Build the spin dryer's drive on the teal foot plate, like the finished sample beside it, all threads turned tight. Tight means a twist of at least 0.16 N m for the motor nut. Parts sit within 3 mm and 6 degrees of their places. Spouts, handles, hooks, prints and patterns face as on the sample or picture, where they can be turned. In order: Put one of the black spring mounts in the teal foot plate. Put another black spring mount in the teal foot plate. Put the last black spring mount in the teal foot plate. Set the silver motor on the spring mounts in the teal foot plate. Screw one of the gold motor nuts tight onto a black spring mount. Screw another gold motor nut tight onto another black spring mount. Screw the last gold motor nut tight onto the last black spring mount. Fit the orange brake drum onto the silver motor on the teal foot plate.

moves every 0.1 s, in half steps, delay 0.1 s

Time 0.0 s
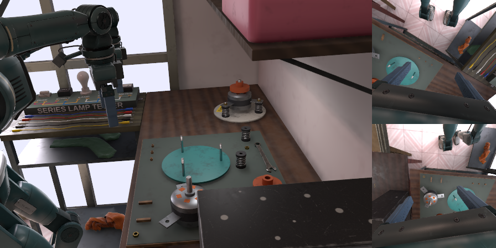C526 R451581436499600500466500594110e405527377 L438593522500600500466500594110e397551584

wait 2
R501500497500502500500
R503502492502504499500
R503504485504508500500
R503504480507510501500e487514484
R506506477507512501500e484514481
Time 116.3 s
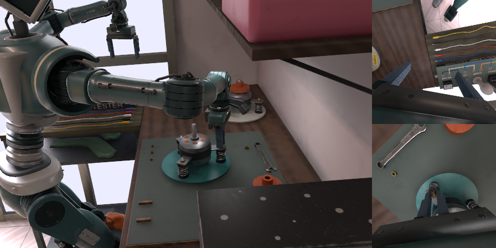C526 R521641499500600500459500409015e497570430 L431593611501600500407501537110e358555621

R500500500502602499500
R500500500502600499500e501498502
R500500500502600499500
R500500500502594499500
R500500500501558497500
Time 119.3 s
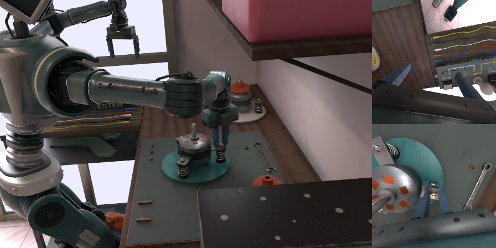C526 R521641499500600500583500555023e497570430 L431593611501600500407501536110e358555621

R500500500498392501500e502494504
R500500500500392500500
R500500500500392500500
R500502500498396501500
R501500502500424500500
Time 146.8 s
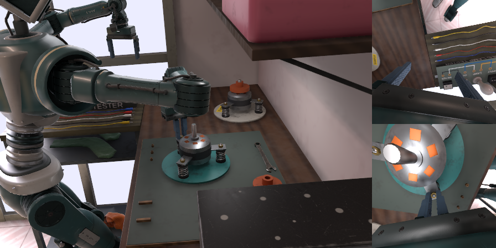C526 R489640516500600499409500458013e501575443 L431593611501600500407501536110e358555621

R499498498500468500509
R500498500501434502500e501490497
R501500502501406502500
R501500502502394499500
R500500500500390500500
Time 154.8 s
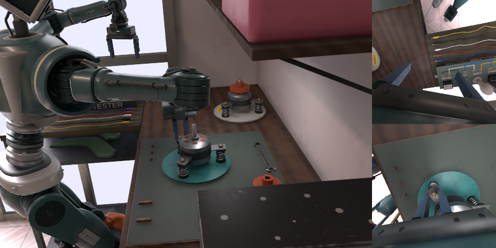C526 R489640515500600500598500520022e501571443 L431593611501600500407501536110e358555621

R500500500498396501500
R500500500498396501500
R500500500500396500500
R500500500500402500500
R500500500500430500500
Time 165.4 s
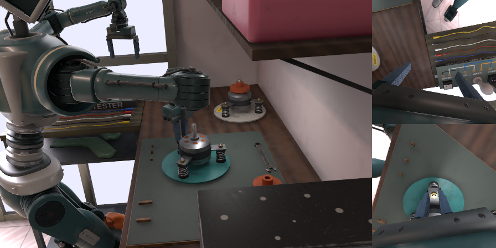C526 R489641516500600500563500578022e501571443 L431593611501600500407501537110e358555621

R500500500500430500500
R500500500500464500485
R500500500500506500500
R500500500500544500500
R500500500500576500500e501496502
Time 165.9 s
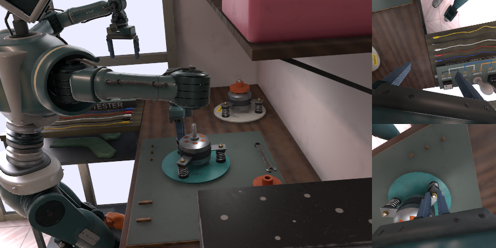C526 R489641516500600500519500598015e501571443 L431593611501600500407501536110e358555621

R500500500500596500500
R500500500501602502500
R500500500501602502500
R500500500500604500500
R500500500500604500500e501498497
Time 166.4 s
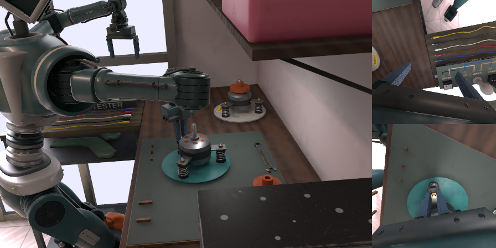C526 R489641516500600500587500550014e501571443 L431593611501600500407501536110e358555621

R500500500503604501500
R500500500503604501500
R499500498501602502500
R499500498501602502500
R500500500501604502500e500500500
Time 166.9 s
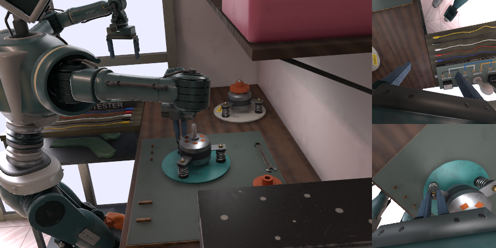C526 R489641516500600500589500454014e501573443 L431593611501600500407501537110e358555621

R500500500503604501500
R500500500503604501500
R500500500503604501500
R500500500503604501500e499498498
R500500500503604501500
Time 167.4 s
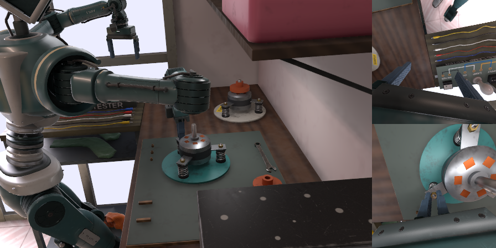C526 R489641516500600499510499401014e501574443 L431593611501600500407501536110e358555621

R500500500502602499500
R500500500502602499500
R500500500504604498500
R500500500504596498500
R500500500502560499500
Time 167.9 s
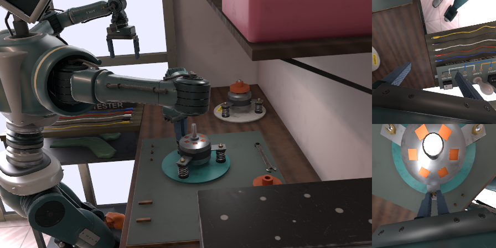C526 R489641515499600499422499437014e501575443 L431593611501600500407501537110e358555621

hold
hold
R500500500501500497500
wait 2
R500500500501486497510e501492502
R500500500501468497508
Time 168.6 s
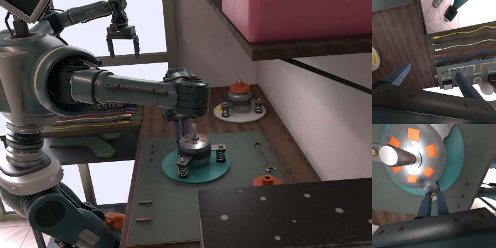C526 R489641515499600499409499460014e501576442 L431593611501600500407501536110e358555621

R500500500502438499500
R500500500500410500500
R500500500499400498500
R501500502499398498500
R500500500500396500500e501490502
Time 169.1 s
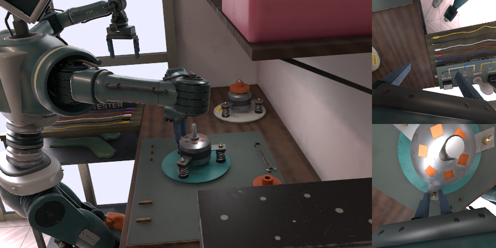C526 R489641515500600500451500413022e501575442 L431593611501600500407501536110e358555621

R500500500500396500500
R500500500500396500500
R500500500500396500500
R500500500500398500500
R500500500499398498500e501494502
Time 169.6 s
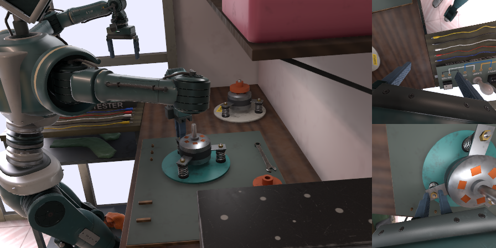C526 R489641515500600500547500412022e501573443 L431593611501600500407501537110e358555621

R500500500499396498500
R500500500500396500500
R500500500500396500500
R500500500500398500500e501490502
R500500500500398500500
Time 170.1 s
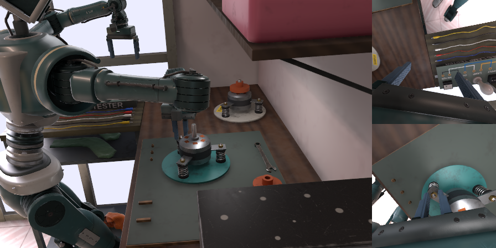C526 R489641515500600500600500491022e501572443 L431593611501600500407501537110e358555621

R500500500500396500500
R500500500500396500500
R500500500499396498500
R500500500499396498500
R500500500498402501500e501492506
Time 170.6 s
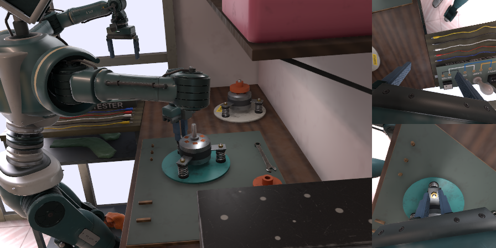C526 R489641515500600501562499578022e501571443 L431593611501600500407501536110e358555621

R500500500498430501500
R501500502500462500478
R500500500500498500500
R500500500500530500500
R500500500500562500500
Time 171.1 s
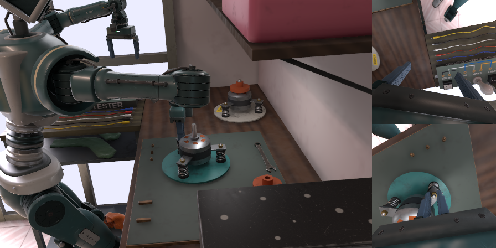C526 R489641516500600500516500599015e501570443 L431593611501600500407501537110e358555621

R500500500500588500500
R500500500502600499500e500500496
R500500500502602499500
R500500500502602499500
R500500500502602499500
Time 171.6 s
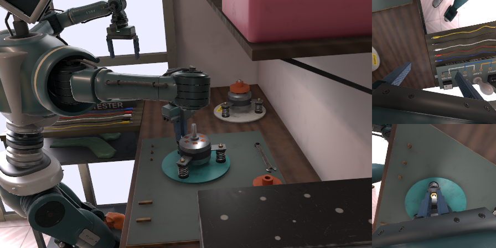C526 R489641516500600500582500558014e501571443 L431593611501600500407501536110e358555621

R500500500502602499500e499502498
R500500500502602499500
R500500500502600499500
R500500500502600499500e500500496
R500500500502602499500
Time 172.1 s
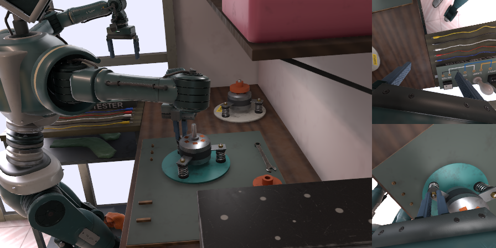C526 R489641516500600500594500465014e501573443 L431593611501600500407501536110e358555621

R500500500500602500500
R500500500500602500500
R500500500500598500500e500502500
R500500500500586500500
R500500500502570499500
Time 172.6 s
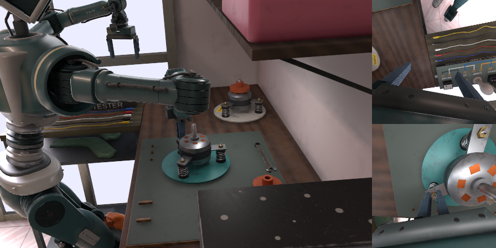C526 R489641516500600500525500403014e501574443 L431593611501600500407501536110e358555621

R500500500502552499500
R500500500502538499500
R500500500500522500500
hold
hold
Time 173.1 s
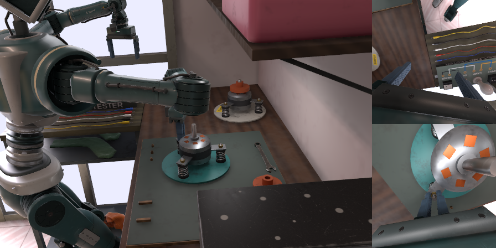C526 R489641516500600500480500402014e501574443 L431593611501600500407501537110e358555621

R500498500500512500500
R500498500500524500500
R500498500500528500500e501494502
R500498500502528499500
R500498500502528499500
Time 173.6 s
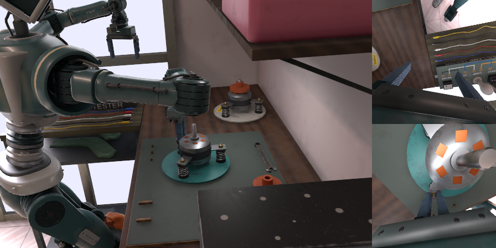C526 R489641516500600500466499406014e501574443 L431593611501600500407500536110e358555621

R500498500500526500500
R500498500500516500500
hold
hold
hold
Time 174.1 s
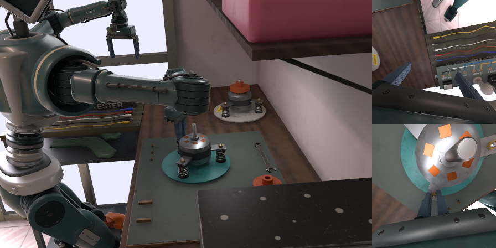C526 R489641516500600499451499413014e501574443 L431593611501600500407501536110e358555621

hold
R500496500
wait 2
R500496500502518499500
R500498500502534499500
R500498500500540500500
R500498500500538500500
R500498500500524500500
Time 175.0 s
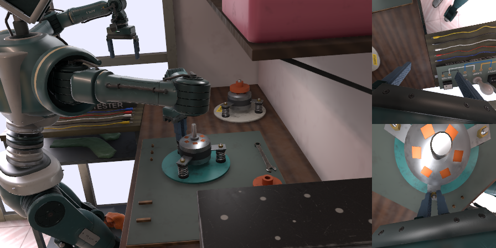C526 R489642515500600500432500427014e501575443 L431593611501600500407501536110e358555621

hold
hold
R500498500502502499512
hold
hold
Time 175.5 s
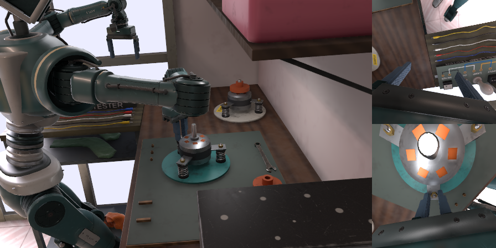C526 R489641516500600500427500432025e501575442 L431593611501600500407501537110e358555621

R500500500
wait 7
R500502500
hold
hold
hold
R500486500
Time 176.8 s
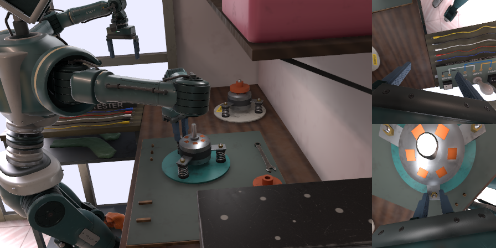C526 R489641516500600500427500432026e501575442 L431593611501600500407501536110e358555621

R500468500498500501503
R504442500
R509420495500500500504e500464487
R524412481
R543416465500500500503
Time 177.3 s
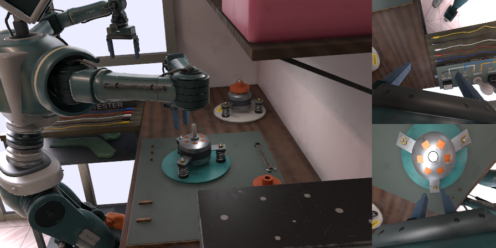C526 R490627515500600500427500432033e501570441 L431593611501600500407501536110e358555621

R560434451
R574454442
R579474435
R582492431497500499505
R581512434
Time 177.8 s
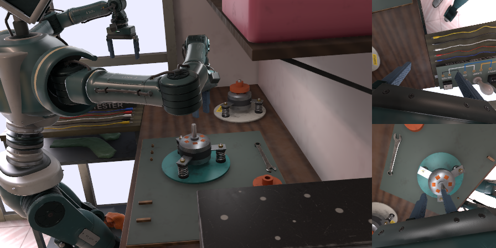C526 R509613499500600501427500431041e495566427 L431593611501600500407501536110e358555621

R579530435499500498503
R576546439
R571556441500500500503
R568560443
R568562445499500498500
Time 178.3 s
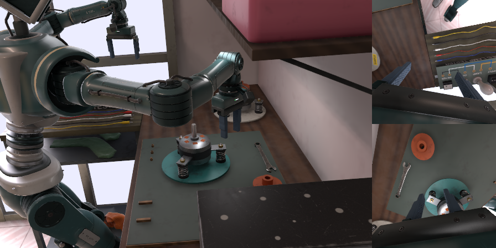C526 R529624482499600501427500431047e490569418 L431593611501600500407501536110e358555621

R568562445
R566562444499500498505e505504506
R561558449e508502512
R556550456
R540536468
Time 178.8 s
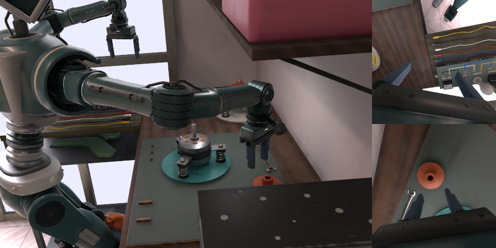C526 R547641466500600500427500432052e491570419 L431593611501600500407501536110e358555621

R525524478
R512510492
hold
R500500500
hold
hold
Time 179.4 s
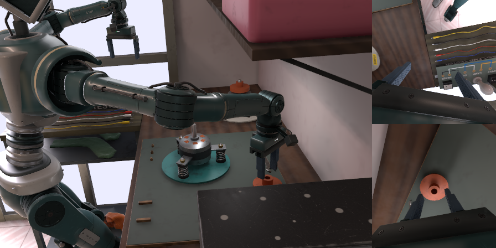C526 R552645463500600500427500432052e492572421 L431593611501600500407501536110e358555621

R500506500498500501500
R500516500498500501493
R500526500
R500532500500500500490
R501528502
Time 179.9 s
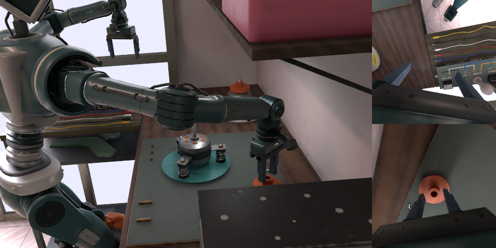C526 R552649462500600500427500432042e493573422 L431593611501600500407501536110e358555621

R501520502
R500510500
hold
hold
R500500500500500500460
hold
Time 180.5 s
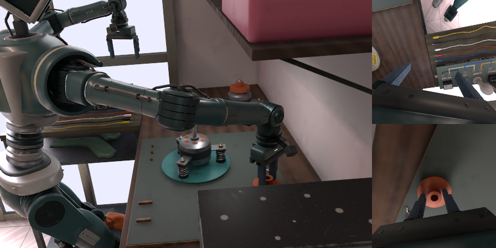C526 R552653463500600500427499432042e493574423 L431593611501600500407501536110e358555621

hold
hold
hold
hold
R493492504
R483482511
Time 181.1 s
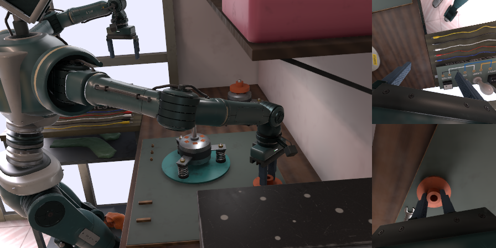C526 R552653463500600499427499432031e493574423 L431593611501600500407501536110e358555621

R469466523
R454450533
R443438538502500499500
R438434541
R437434543
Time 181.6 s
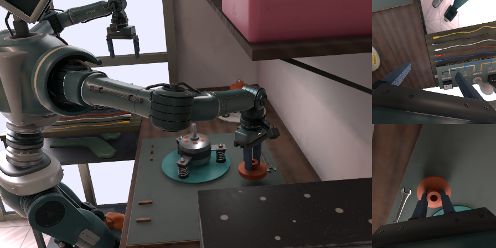C526 R540641470500600500427500432031e490571418 L431593611501600500407500536110e358555621

R437434543
R437436543
R436434542
R437432543
R437434543501502502500
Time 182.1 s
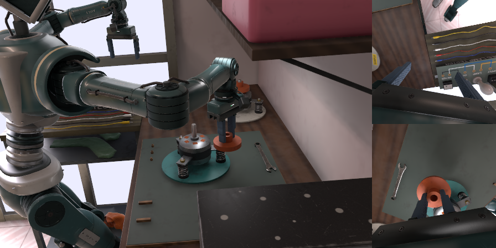C526 R523624482501600499427500431031e489569415 L431593611500600500407500536110e358555621

R435436544
R433442545
R433466545e514484527
R436488542
R453500531
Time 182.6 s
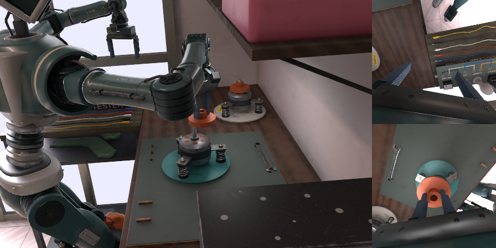C526 R505611494500600499427500432031e492566421 L431593611501600500407500536110e358555621

R473506518
R488504508
hold
R500498500
hold
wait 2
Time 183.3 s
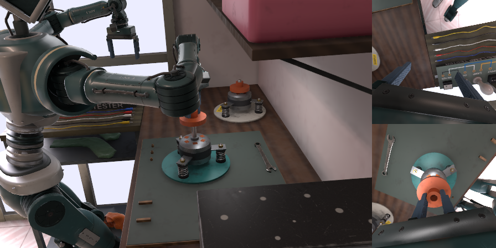C526 R500612498500600499427499432031e494565424 L431593611501600500407501536110e358555621

hold
R500504500502500499500
R501512502
R501516502
R500516500
R500514500
R500510500500498500500
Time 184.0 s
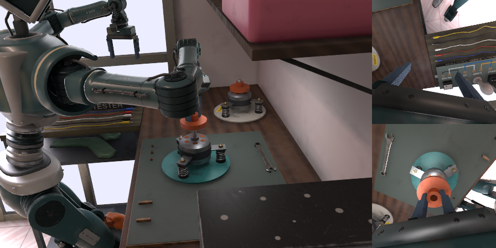C526 R500615498500600500427500432031e494566423 L431593611501600500407501536110e358555621

hold
hold
R500510500
R500518500
R500528500
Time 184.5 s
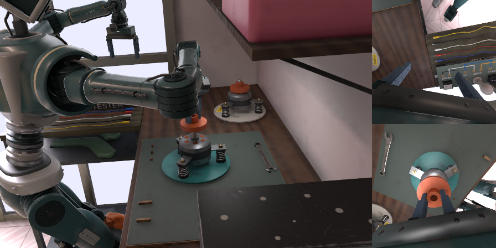C526 R500616498501600500427501431031e494567423 L431593611501600500407501537110e358555621

R500536500
R500542500
R499544498
R499544498
R499544498
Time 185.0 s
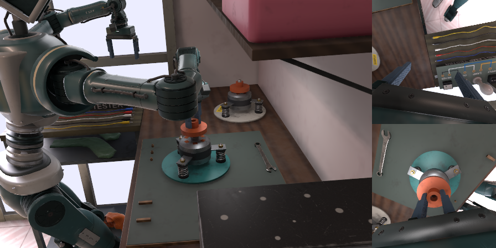C526 R500621498501600500427501431031e494568423 L431593611501600500407501537110e358555621

R499542498
R499538498
hold
R499524498
hold
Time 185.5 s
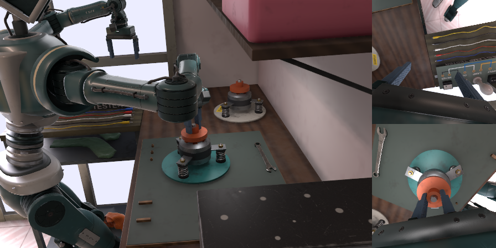C526 R500626498501600500427501431031e493569423 L431593611501600500407501536110e358555621

hold
R499524498
R499526498
R499528498
R499530498
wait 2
R499534498
R499538498
